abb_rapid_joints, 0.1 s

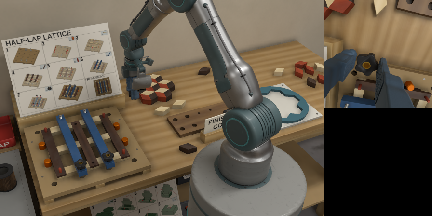R joints -15 38 102 0 40 -71, 567 146 147, 0 0 -100, -100 6 0, 39. Torso joints 298. Base. Camera -655 604 1077, 72 -34 -60, -41 -91 2
MoveAbsJ [-15.3,38.2,101.9,-0.4,39.9,-70.7], vmax, fine, tool0;
g_MoveTo 39.5;
Set_torso [297.9];
Set_base [0.0,0.0,0.0];

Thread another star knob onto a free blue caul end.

MoveAbsJ [-20.1,41.2,95.8,-0.5,43.0,-85.5], vmax, fine, tool0;
g_MoveTo 29.9;
Set_base [0.0,0.2,0.0];
